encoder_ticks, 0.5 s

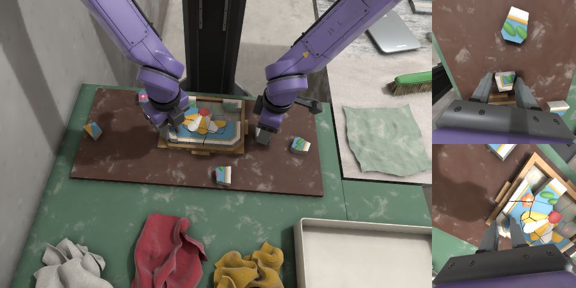R joints 115 7 34 96 -46 -47 28, 478 -76 59, 0 0 -100, -71 71 0, 27. L joints 115 25 31 107 -63 -46 -32, 449 172 41, 0 0 -100, 96 -29 0, 49. Torso joints 731. Camera 859 32 704, -48 1 -88, -6 100 5
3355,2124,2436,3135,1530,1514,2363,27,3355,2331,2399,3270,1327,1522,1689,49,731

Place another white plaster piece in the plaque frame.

3353,2122,2434,3134,1527,1518,2364,42,3347,2335,2404,3266,1320,1518,1693,30,731
